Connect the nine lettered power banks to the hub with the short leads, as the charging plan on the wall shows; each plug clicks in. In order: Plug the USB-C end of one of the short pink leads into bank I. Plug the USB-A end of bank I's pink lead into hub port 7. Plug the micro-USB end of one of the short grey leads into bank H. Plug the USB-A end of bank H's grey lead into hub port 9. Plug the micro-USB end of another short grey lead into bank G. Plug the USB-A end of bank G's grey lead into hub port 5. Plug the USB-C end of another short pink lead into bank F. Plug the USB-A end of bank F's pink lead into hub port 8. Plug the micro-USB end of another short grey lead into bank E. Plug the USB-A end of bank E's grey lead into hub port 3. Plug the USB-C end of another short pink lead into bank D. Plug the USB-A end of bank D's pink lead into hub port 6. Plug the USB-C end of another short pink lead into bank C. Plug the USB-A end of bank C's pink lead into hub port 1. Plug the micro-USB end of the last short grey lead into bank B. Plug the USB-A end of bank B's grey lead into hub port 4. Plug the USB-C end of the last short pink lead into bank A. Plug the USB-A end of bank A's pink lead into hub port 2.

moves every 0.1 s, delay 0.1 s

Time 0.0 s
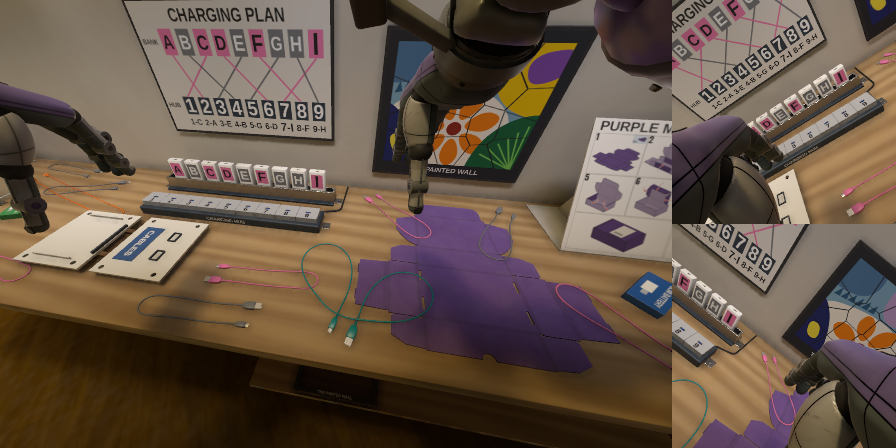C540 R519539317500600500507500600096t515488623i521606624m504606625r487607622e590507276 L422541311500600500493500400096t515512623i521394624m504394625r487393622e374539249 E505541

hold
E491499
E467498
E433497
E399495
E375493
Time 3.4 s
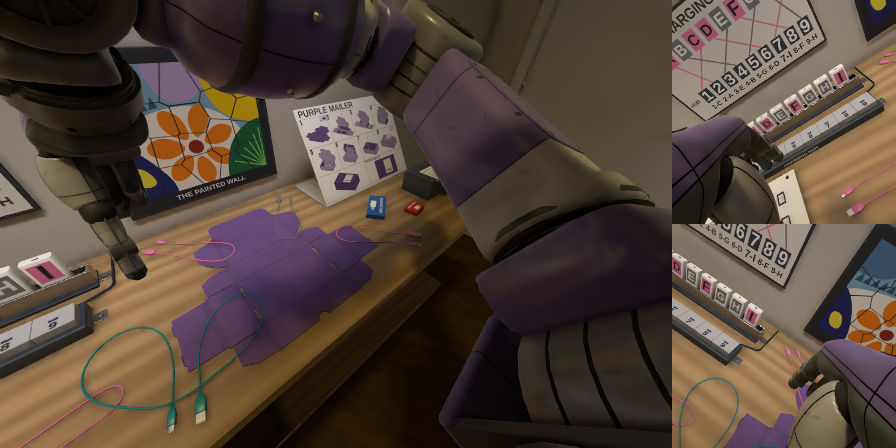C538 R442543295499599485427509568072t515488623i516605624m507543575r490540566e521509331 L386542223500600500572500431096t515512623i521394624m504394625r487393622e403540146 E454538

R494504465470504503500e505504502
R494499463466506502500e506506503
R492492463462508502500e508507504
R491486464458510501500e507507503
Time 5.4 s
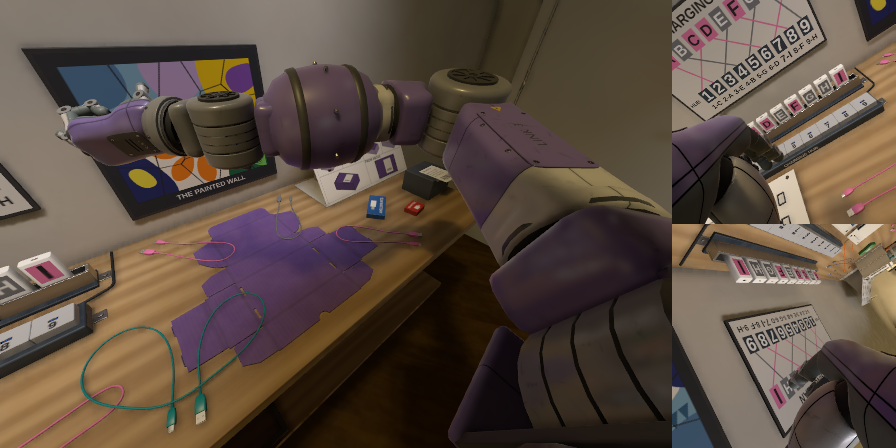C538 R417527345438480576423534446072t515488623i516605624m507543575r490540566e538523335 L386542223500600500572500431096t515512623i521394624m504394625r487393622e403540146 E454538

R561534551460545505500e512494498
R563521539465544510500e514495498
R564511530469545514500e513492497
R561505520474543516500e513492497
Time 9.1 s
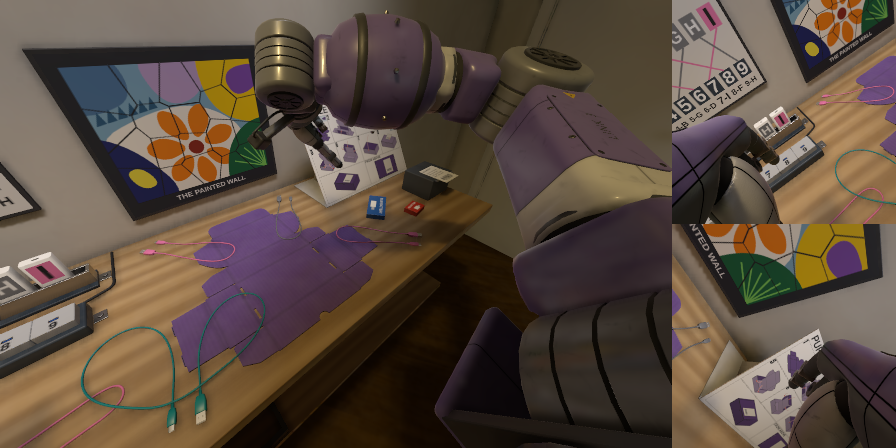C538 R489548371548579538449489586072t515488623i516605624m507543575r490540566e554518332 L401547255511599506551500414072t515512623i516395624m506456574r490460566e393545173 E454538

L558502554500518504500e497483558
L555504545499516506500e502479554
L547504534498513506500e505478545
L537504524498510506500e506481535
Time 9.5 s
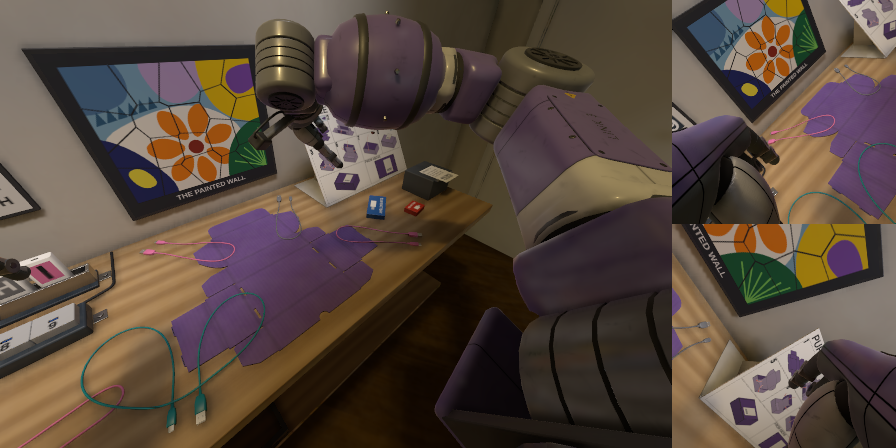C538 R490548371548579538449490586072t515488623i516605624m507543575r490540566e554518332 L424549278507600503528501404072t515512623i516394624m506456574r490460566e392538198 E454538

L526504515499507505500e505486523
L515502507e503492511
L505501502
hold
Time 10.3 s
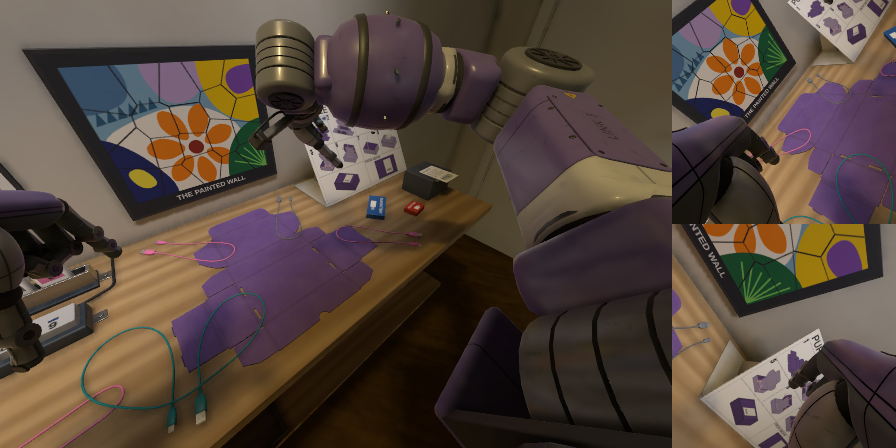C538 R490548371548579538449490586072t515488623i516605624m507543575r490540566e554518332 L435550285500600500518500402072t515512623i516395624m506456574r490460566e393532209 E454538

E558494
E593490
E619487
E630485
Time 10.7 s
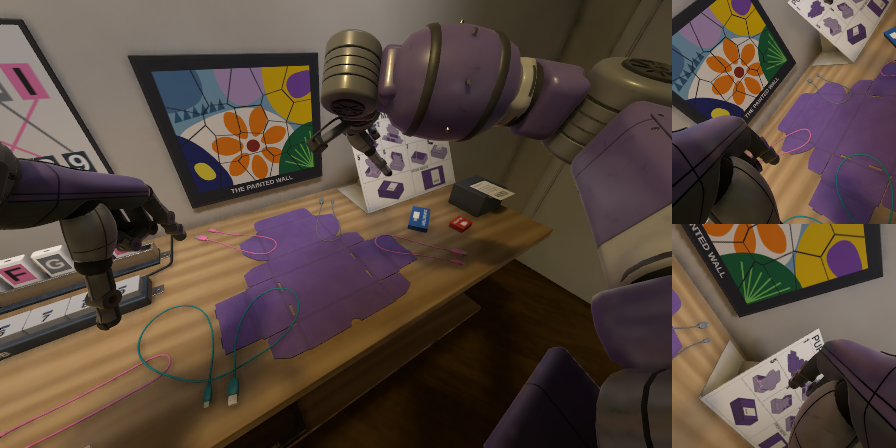C536 R524548368555579525471490595072t515488623i516605624m507543575r490540566e578518315 L450551298500600500494500400072t515512623i516395624m506456574r490460566e392533234 E468536

E623486
E598489
E561493
hold
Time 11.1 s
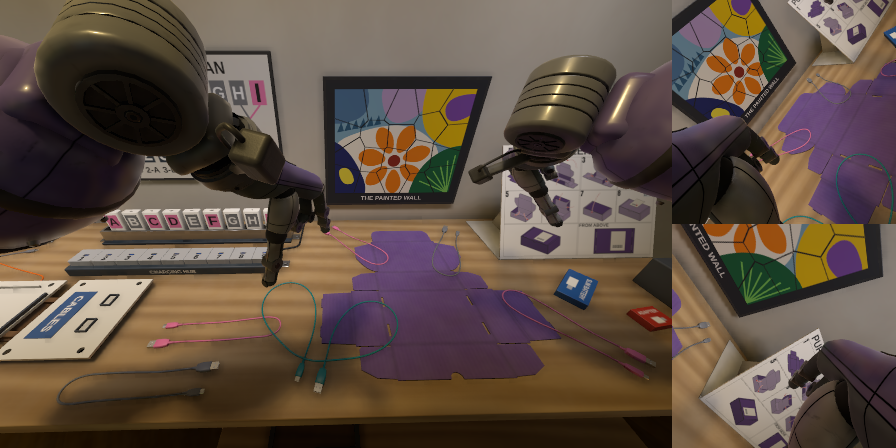C533 R582549342561579499516489598072t515488623i516605624m507543575r490540566e608519272 L485552311500600500451500413072t515512623i516395624m506456574r490460566e405534279 E494533

hold
hold
hold
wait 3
B500498499
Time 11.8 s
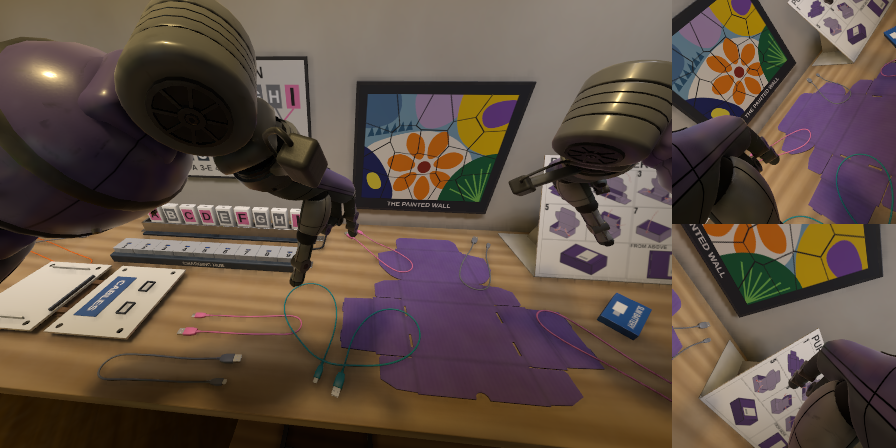C532 R594550333560579492526490596072t515488623i516605624m507543575r490540566e612520259 L494552312500600500442500419072t515512623i516395624m506456574r490460566e411534288 E500533

B501495498
B501492496
B502488494
B502485493
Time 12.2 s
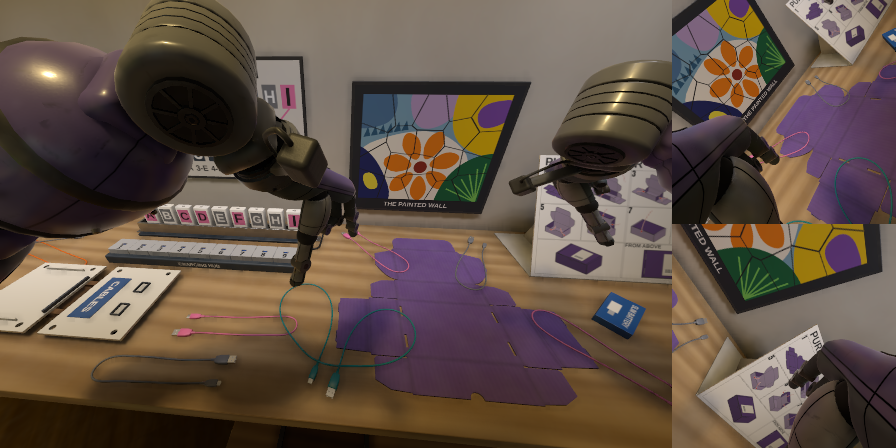C532 R594550333560579492526490596072t515488623i516605624m507543575r490540566e611520260 L494552312500600500442500419072t515512623i516395624m506456574r490460566e410534288 E500533

B503482492
B503479490
B504475488
B504472486
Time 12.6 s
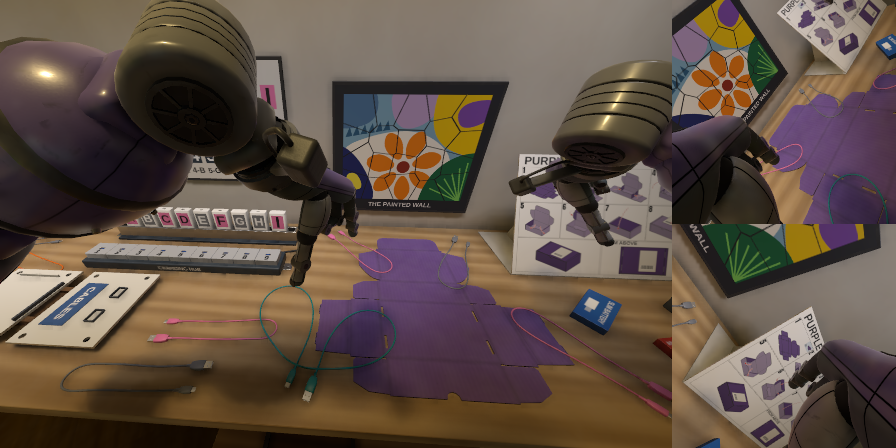C532 R594550333560579492526489596072t515488623i516605624m507543575r490540566e610520260 L494552312500600500442500419072t515512623i516395624m506456574r490460566e409534288 E500533

B504470485
B505468485
B505466484
B505463483
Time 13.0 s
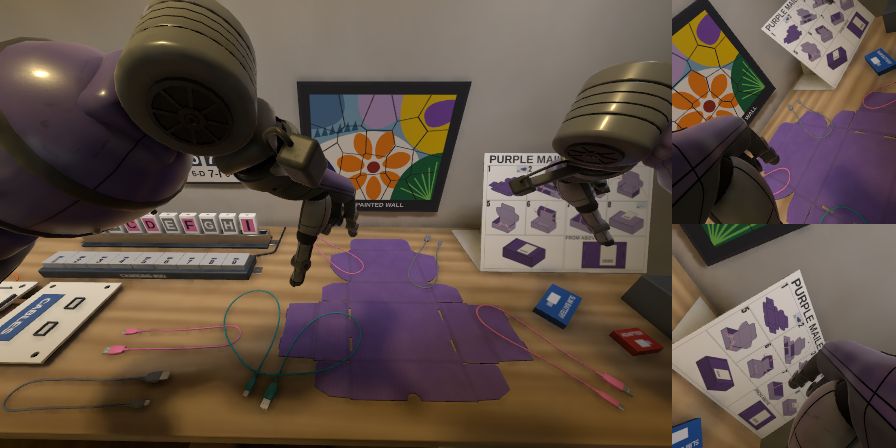C532 R594550333560579492526489596072t515488623i516605624m507543575r490540566e610520260 L494552312500600500442500419072t515512623i516395624m506456574r490460566e409534288 E500533

B505462482
B506460481
B506461481
B506459480
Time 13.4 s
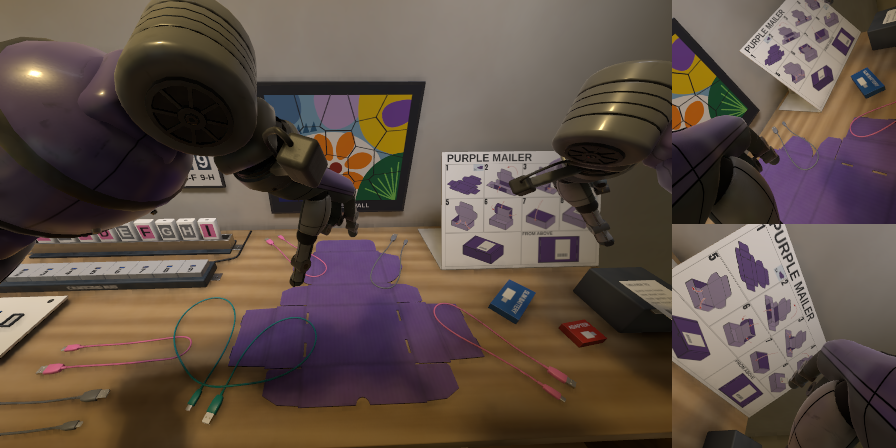C532 R594550333560579492526489596072t515488623i516605624m507543575r490540566e609520260 L494552312500600500442500419072t515512623i516395624m506456574r490460566e408534287 E500533

B506458480
B505459480
B505459480
B506459480
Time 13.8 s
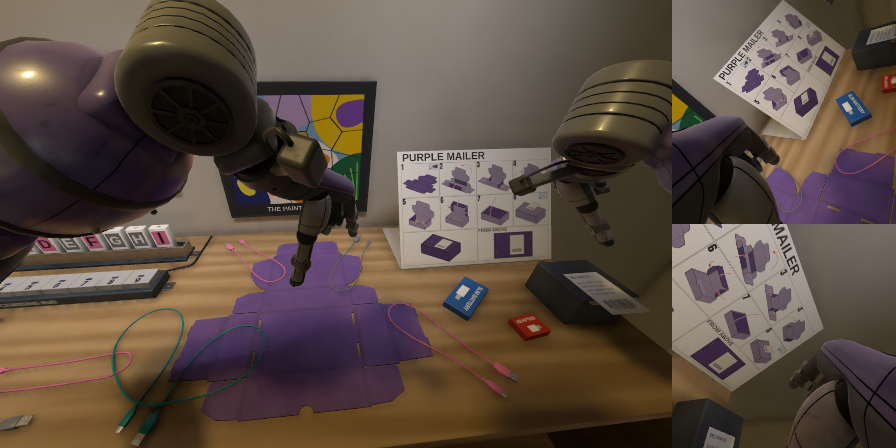C532 R594550333560579492526490596072t515488623i516605624m507543575r490540566e609520260 L494552312500600500442500419072t515512623i516395624m506456574r490460566e408534287 E500533

B506460481
B506461482
L499500499500501500500 B505462482
B505463482
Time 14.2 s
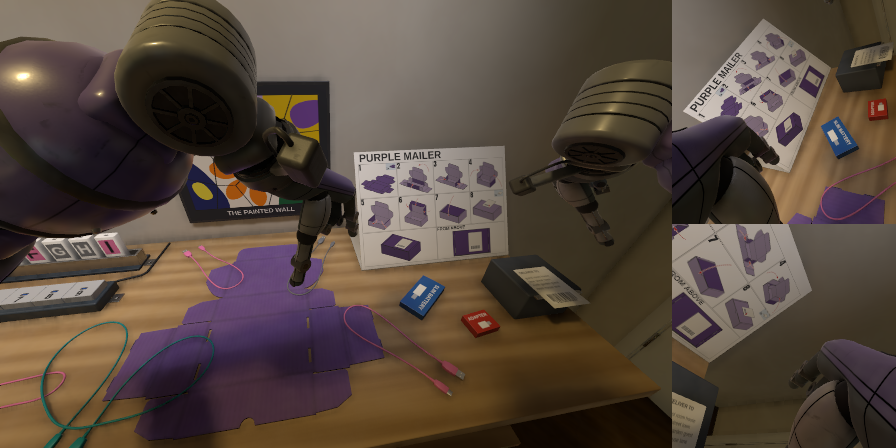C532 R594550333560579492526489596072t515488623i516605624m507543575r490540566e609520260 L494552312500600500442500419072t515512623i516395624m506456574r490460566e408534287 E500533

B505466483
B505468485
B504470486
B504473487
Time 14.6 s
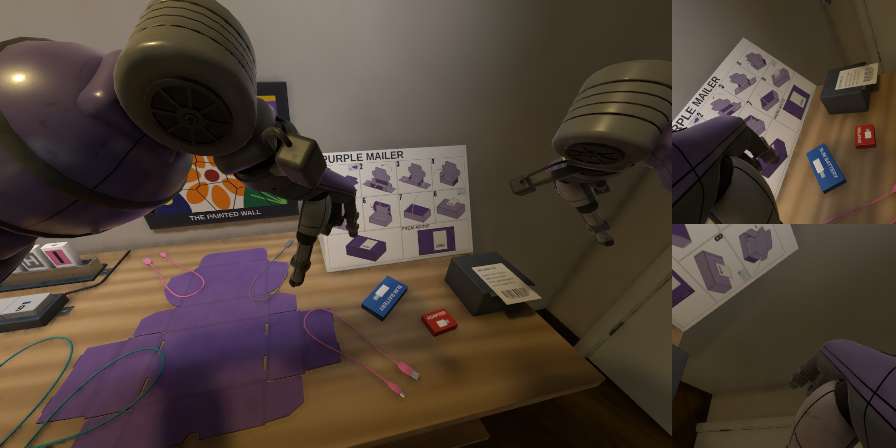C532 R594550333560579492526490596072t515488623i516605624m507543575r490540566e610520260 L494552312500600500441500419072t515512623i516395624m506456574r490460566e409534288 E500533

B504476488
B503478490
L499500501 B503481491
B502485493
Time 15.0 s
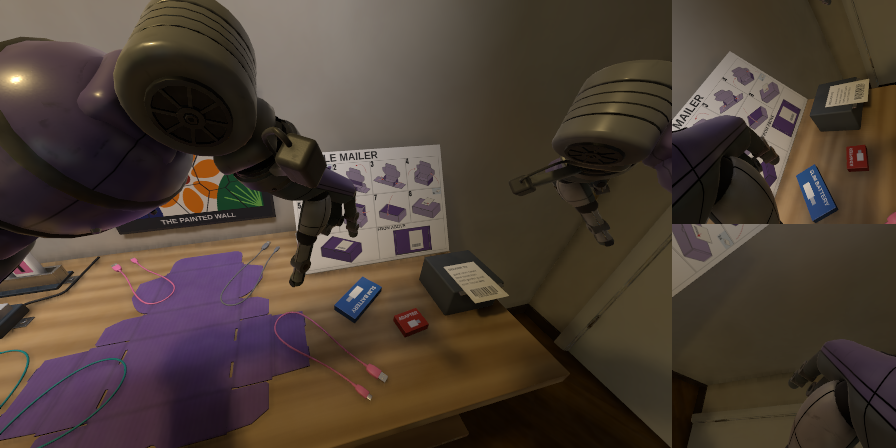C532 R594550333560579492526490596072t515488623i516605624m507543575r490540566e611520259 L494552312500600500441500419072t515512623i516395624m506456574r490460566e411534288 E500533

B502489494
B501492496
B501496498
hold
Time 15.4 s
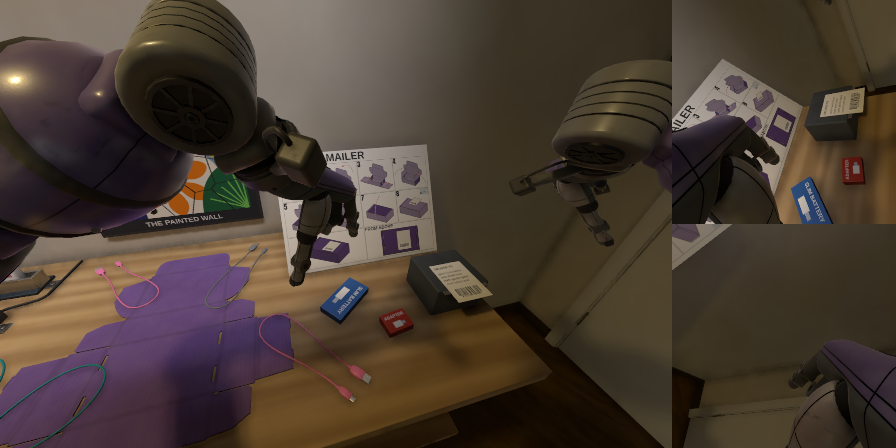C532 R594550333560579492526490596072t515488623i516605624m507543575r490540566e612520259 L494552312500600500441500419072t515512623i516395624m506456574r490460566e411534288 E500533

hold
Rt500502501i500498501 L500505500501500501500t500498501i500502501
Rt500507501i500493501 L501512499501500502500t500493501i500507501
Rt500512501i500489501 L502521499502500503500t500488501i500511501
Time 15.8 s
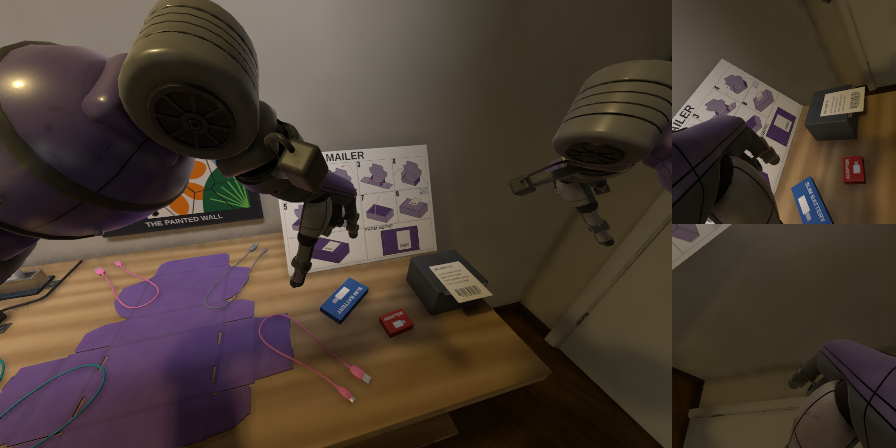C532 R594550333560579492526489596070t515488623i516604624m507543575r490540566e612520259 L495553312499600501441500419071t515512623i516396624m506456574r490460566e411534289 E500533

Rt500514501i500488501 L502528499503500504500t500486501i500512501
Ri499487500 L502531499504500505500i499513492
Ri499487500 L503532499504500505500i500513487
Rt500503498i500488500 L503531499504501505500t500499497i501512483
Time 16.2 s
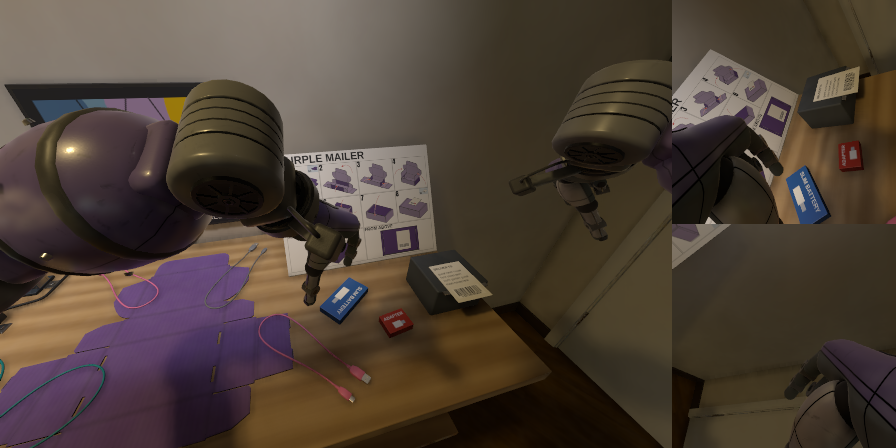C532 R594550333560579492526490596047t515504626i515588625m507543575r490540566e612520259 L495565312493600505441500419046t515496626i515414622m506456574r490460566e412539289 E500533

Rt500507499i500488500 L503532499504501505500t500496494i501510489
Rt500511500i500488500 L502532499504500505500t500490486i501510495
Rt500511500i500488500 L502532499504500505500t500489484i501510499e505512501
Rt500511500i500495500 L502533498504500505500t501490487i501505500e506512501
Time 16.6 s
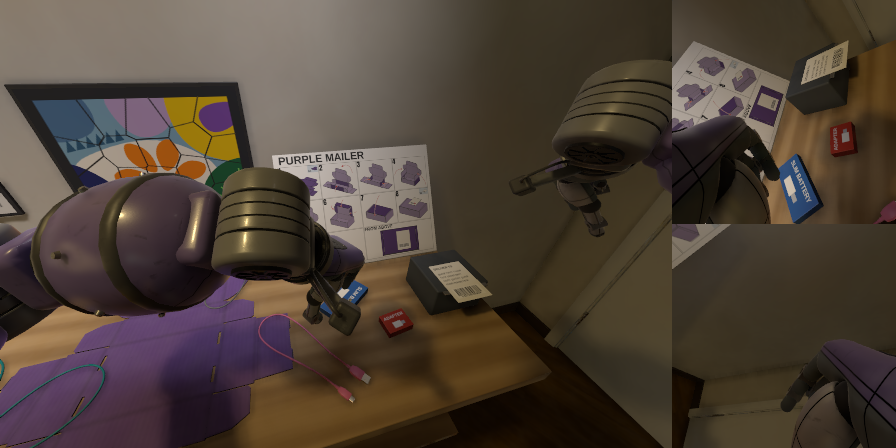C532 R594550333560579492526490596032t515512624i515573625m507543575r490540566e612520259 L496578312486598510441500420032t516488616i516427608m506456574r490460566e413545289 E500533

Rt500510500i500496500 L502531499504500505500t501491494i501505500
Rt500510500 L502530499504500505500t501491498
Rt500501500i500494499m500500499 L502527499504500505500t500496499i500501499
Rt499500500i500499500 L501524499503500505500i500504499m500500499r500500498
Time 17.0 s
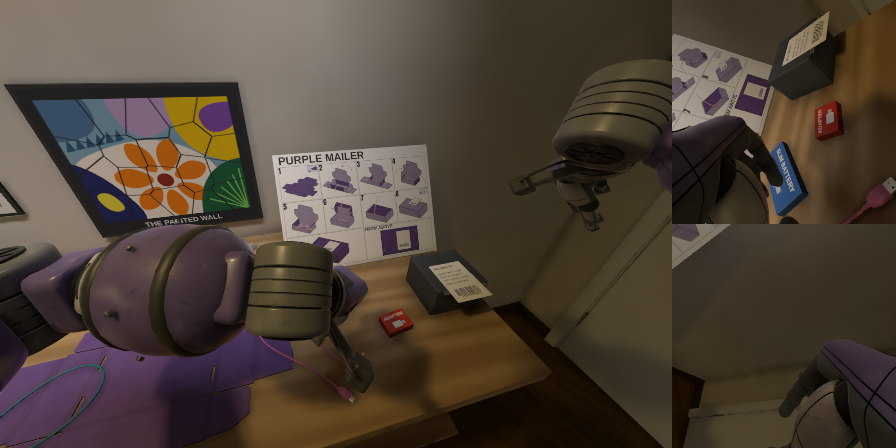C532 R594550333560579492526490596019t515522625i515568625m507543575r490540566e612520259 L496589312480597515440500420019t517479607i518433608m506456574r490460566e416551290 E500533

Rt500501500i500499500 L501522499503500505500t500500499i500501500m500501500r500500499
Rt501508499i501495499r500500499 L501520499503500504500t501497500m500501500
Rt500503500i500501500m499500501r499500500 L501519499503500504500t501496500m500500501r500500501
Rt500501500r500500501 L500515500503500503500t500498500
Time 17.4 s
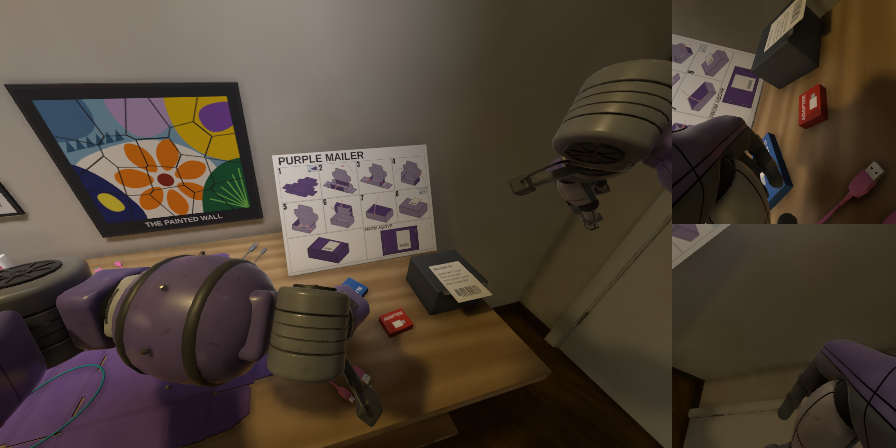C532 R594550333560579492526489596012t515527624i516564625m507543574r490540566e612520259 L496599311473594520441500420015t517475606i518434608m506457574r490460565e419556290 E500533

Rr500500501 L500511500502501502500t500497499i500503499m500499499r500500499e503502500
L500506500t500499500i500499500m500499500r500499500
Li500499500
Lt500500501m500500501r500500501
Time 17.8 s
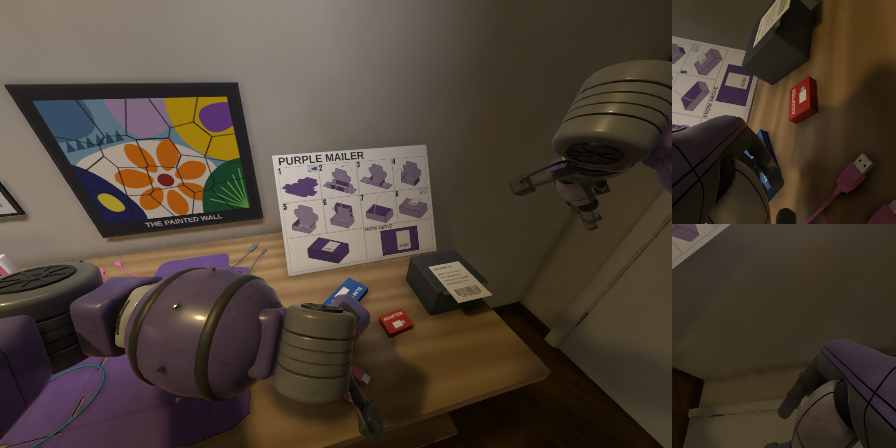C532 R594550333560579492526489596014t515526624i515567625m506543575r490540566e612520259 L497603311470593522440500420012t517472606i518435607m506456574r490460565e421557290 E500533

hold
L500500500
L503502497500499500500
L507504494
L513507489500499501500
L517508485500499501500
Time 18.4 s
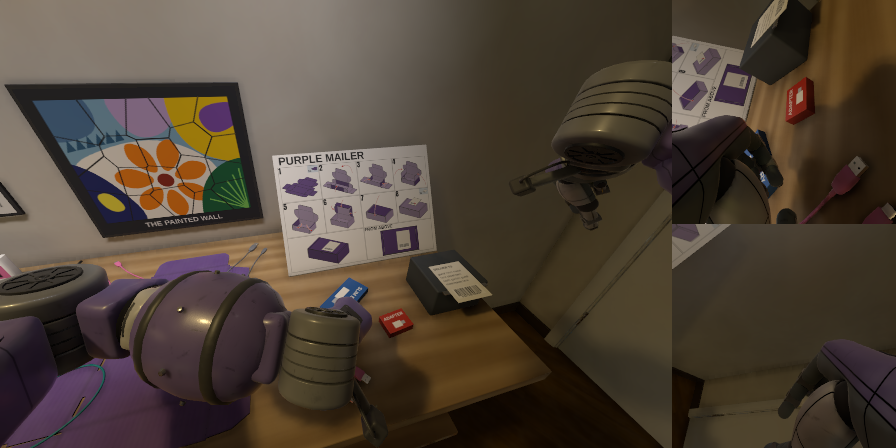C532 R594550333560579492526490596014t515526624i515567625m506543575r490540566e612520259 L498604310470593522441500420013t517472607i518434608m506456575r490460566e422558290 E500533

L518510484500498500500
L516511486501498500500
L511512490
L506511495
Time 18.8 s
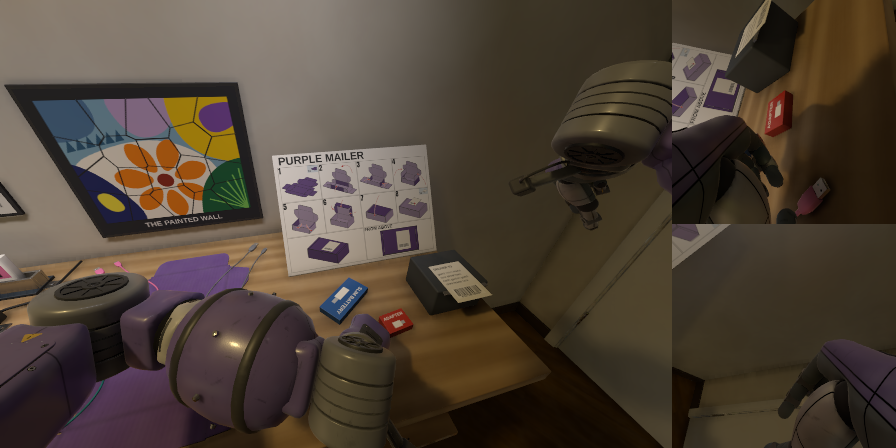C532 R594550333560579492526490596014t515526624i515567625m506543575r490540566e612520259 L504608304469593522442500418013t517472607i518434608m506456575r490460566e431563292 E500533

L502509498
L501507499
L500504500
hold
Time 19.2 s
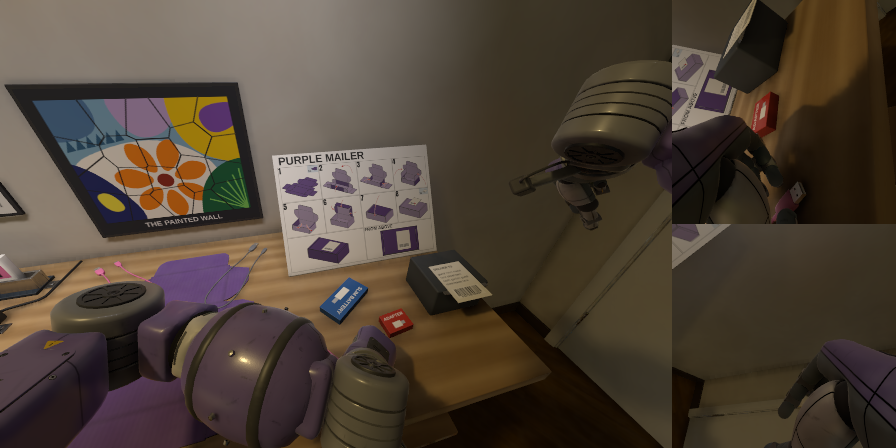C532 R594550333560579492526489596014t515526624i515567625m506543575r490540566e612520259 L506612303469592522443500418013t517472607i518434608m506456575r490460566e434566291 E500533

hold
hold
L501500502499501500500t500499500i500501500
L501500503t500496499i500503499m500500499r500500499e499495502
L501504503500501500500t500498500i500502500r499500500
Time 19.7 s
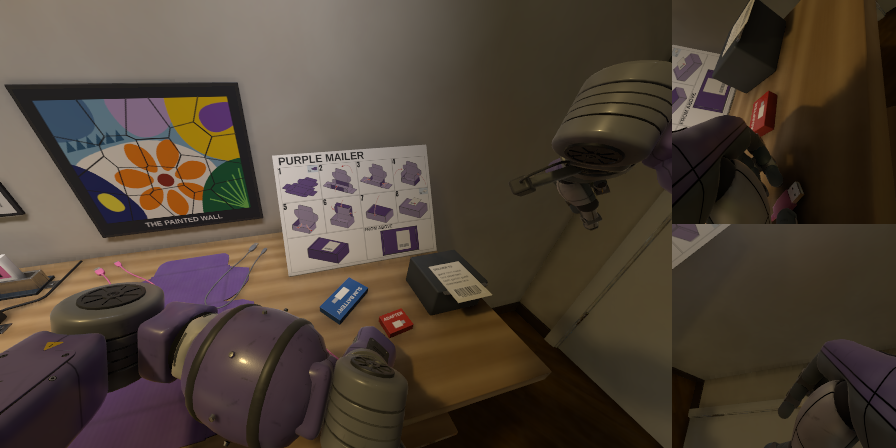C532 R594550333560579492526489596014t515526624i515567625m506543575r490540566e612520259 L506612303469593522442500418012t517472607i518434608m506456575r490460566e433566291 E500533

L501507502t500498499i500502499
L501506501t501495498i501505498m500500498r500500498
Lt501491496i501507497m500500497r500500497
Li501507498m500500497
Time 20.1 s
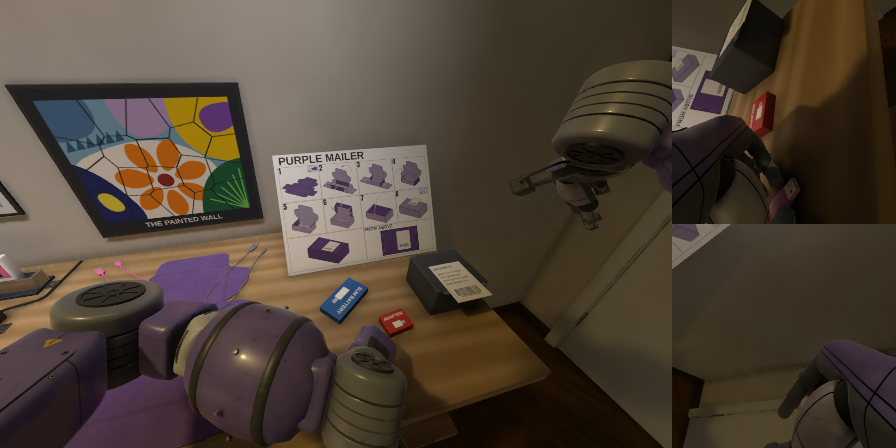C532 R594550333560579492526489596014t515526624i515567625m506543575r490540566e612520260 L507613304469592522442500419008t516469606i518437606m506456573r489460566e433565292 E500533

Lt502493498i501506498m500500497r500500497
Lm500500497r500500497
Lt502493497i501507498m500500497
Lt502492497m500500497r500499497
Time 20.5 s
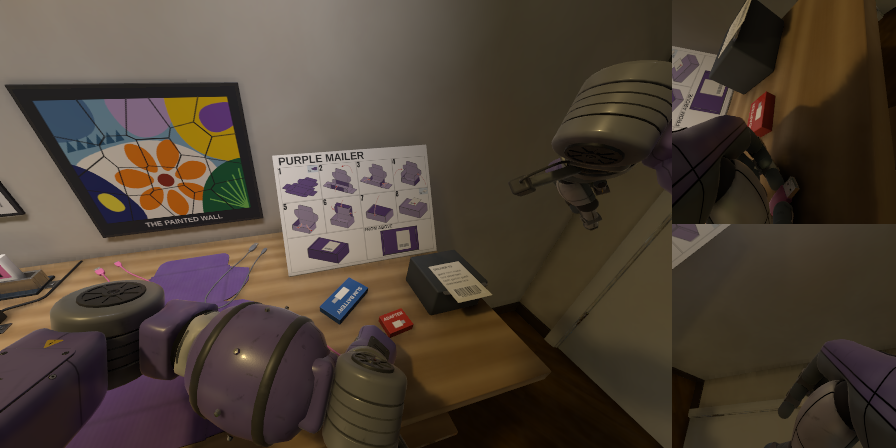C532 R594550333560579492526489596014t515526624i515567625m506543575r490540566e612520260 L507613304469593522442500419004t517466605i518439606m506456569r490460562e433565292 E500533

Lm500500497
hold
Lm500500497r500499497
hold
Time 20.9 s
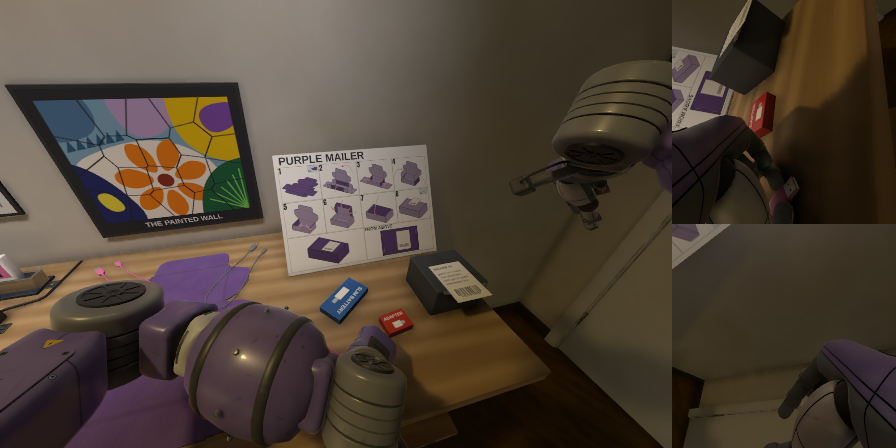C532 R594550333560579492526489596014t515526624i515567625m506543575r490540566e612520260 L507613304470593522441500419004t517466605i518439606m506456566r490459559e433565292 E500533

L499504499499500500500
L499502499m500499499r500499499
L499499500
L499492500
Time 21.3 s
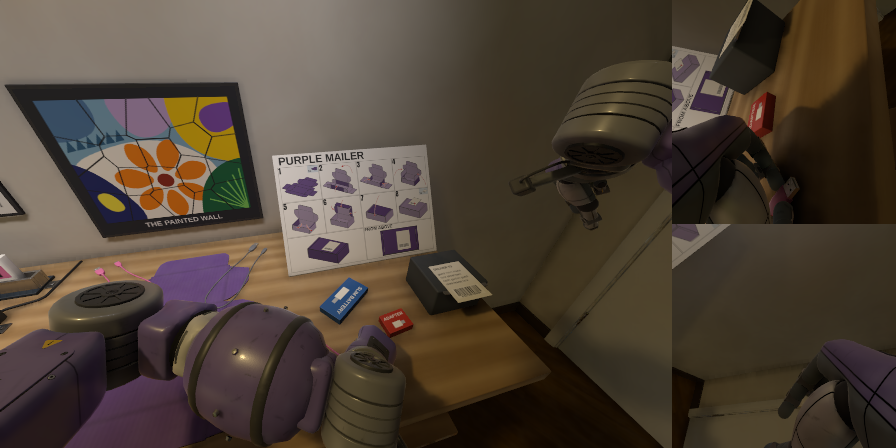C532 R594550333560579492526489596014t515526624i515567625m506543575r490540566e612520260 L507613304470593522441500419004t517466605i518439606m506456563r490458556e433565291 E500533

L500481500t501493497
L501467500501501500500t500496498i501504499
L501454501501502501500t500497498i501503499e504475509
L502444503502504503500e504466512
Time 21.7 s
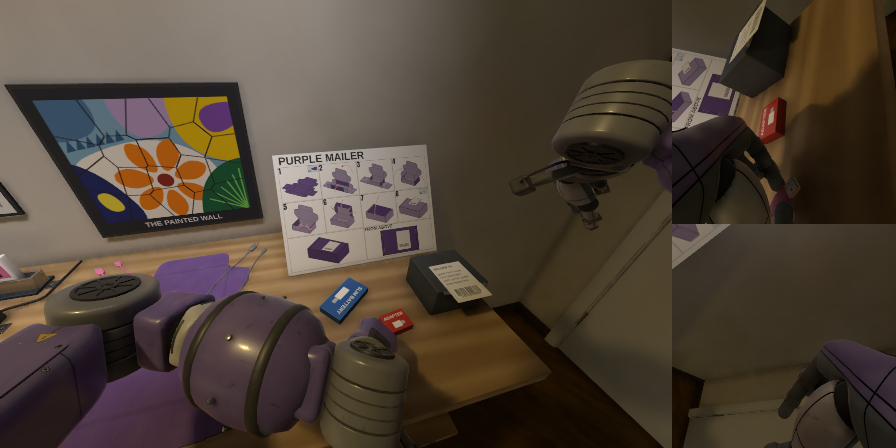C532 R594550333560579492526489596014t515526624i515567625m506543575r490540566e612520259 L507606304470593522441500419004t517466606i518440607m506455563r490457556e433562292 E500533

L503439505505508505500t500496498i500504498e506460511
L505438507507512507500t500495498i500505498e505448510
L505439509508514508500i500504498e503440506
L505438510509515509500t500496499e501444502
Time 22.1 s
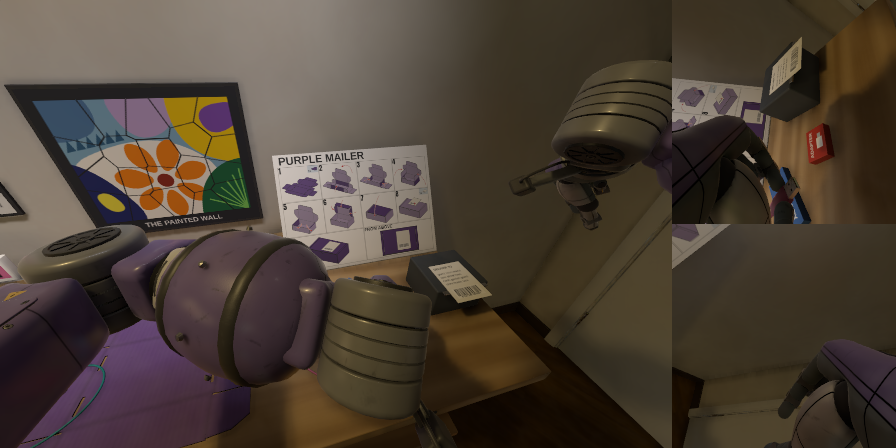C532 R594550333560579492526489596014t515526624i515567625m506543575r490540566e612520259 L508582306467589531433501426004t517467606i518440607m506455563r490457556e435546297 E500533

L505438510509516508500i501503499e497455498
L505439510509516508500e497462496
L505440510510515507500t501495497i501504498e495465494
L504438511511515506500t501494497i501505498e492466492
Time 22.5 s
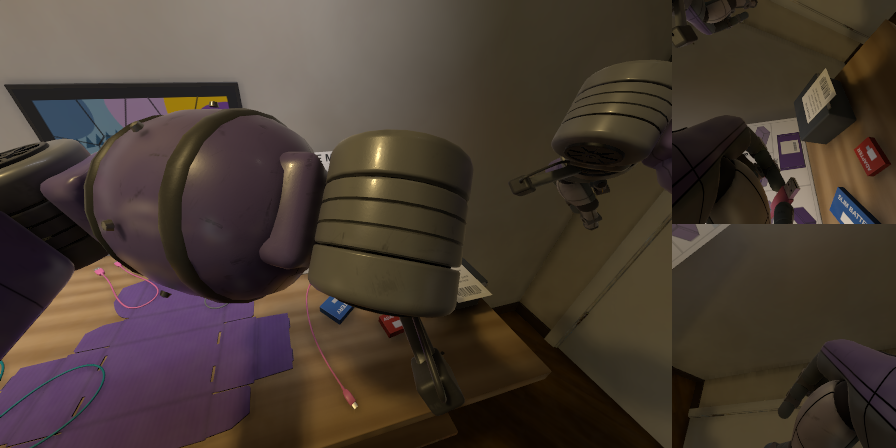C532 R594550333560579492526490596014t515526624i515567625m506543575r490540566e612520260 L510557311466580549418501443004t517466606i519440607m506455563r490457556e435526297 E500533

L504440510511515505500t501493497i501506497e491471491
L504438510512516504500t501492496i501507496e490473490
L504439510512516505500i501508496e491478491
L503444511512516504500e492488494
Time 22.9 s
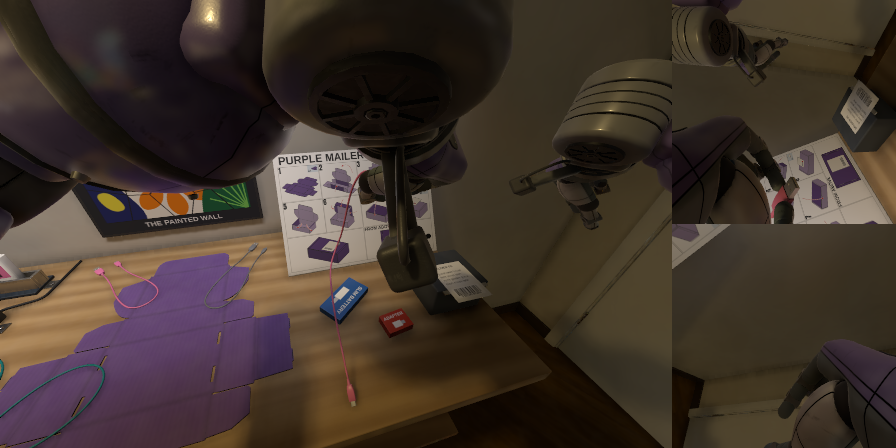C532 R594550333560579492526489596014t515526624i515567625m506543575r490540566e612520259 L512531316473568568407501462004t517466606i519440607m506455563r490457556e432513293 E500533

L504450512513518503500t501491495
L503458513515521502500
L503464514516523501500
L503469515517525500500
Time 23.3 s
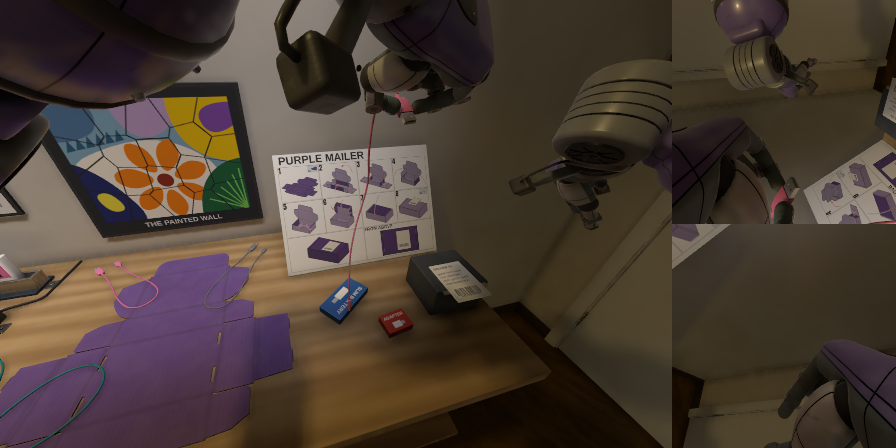C532 R594550333560579492526489596014t515526624i515567625m506543575r490540566e611520259 L514511320487556582401501483004t517466606i519440607m506455563r490457556e428510291 E500533

L503471516517525499500
L502472516516525497500
L503471516516525495500
L503471516516525494500
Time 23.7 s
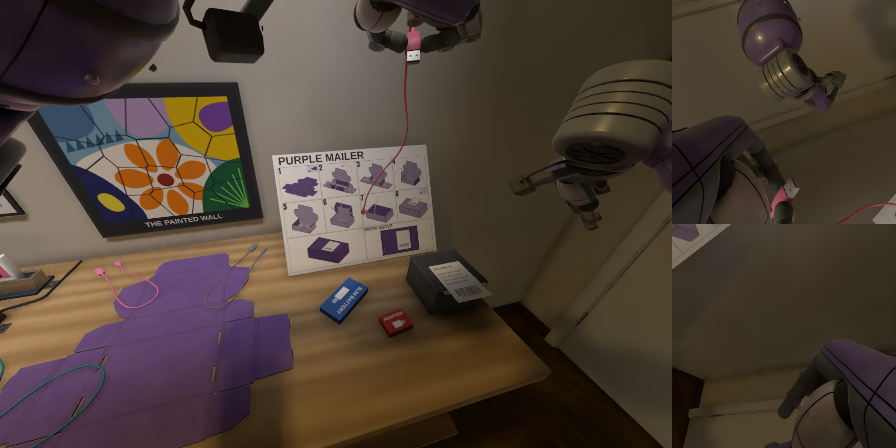C532 R594550333560579492526489596014t515526624i515567625m506543575r490540566e612520259 L517496328522533592403501522004t517466606i519440607m506455563r490457556e420516290 E500533

L503471517515524494500
L502474516513521494500
L502480512511516494500
L502488507507510496500
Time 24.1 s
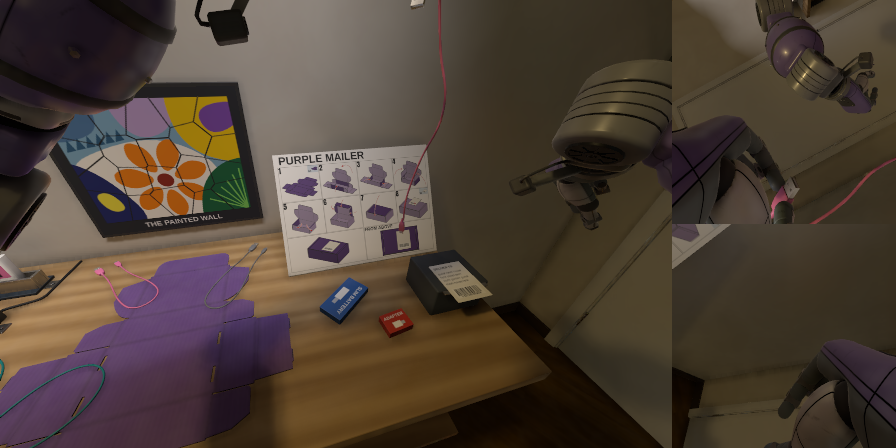C532 R594550333560579492526489596014t515526624i515567625m506543575r490540566e612520259 L519484334553512584415501553004t517466606i519440607m506455563r490457556e421524292 E500533

L501495503t500492496i501507497
L500499500501501500500t500495498i500505498
L500500500501500500500t500496499i500504499
hold
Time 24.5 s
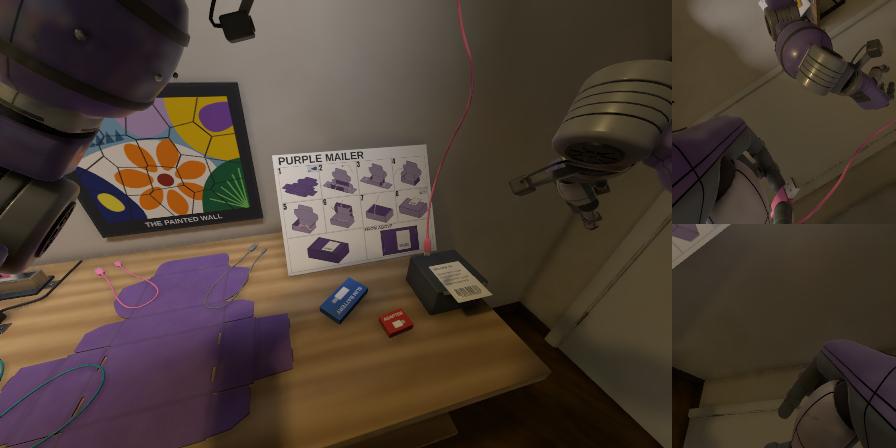C532 R594550333560579492526489596014t515526624i515567625m506543575r490540566e612520259 L519480335561505579421501561004t517466606i518440607m506455563r490457556e423526293 E500533

hold
hold
hold
hold
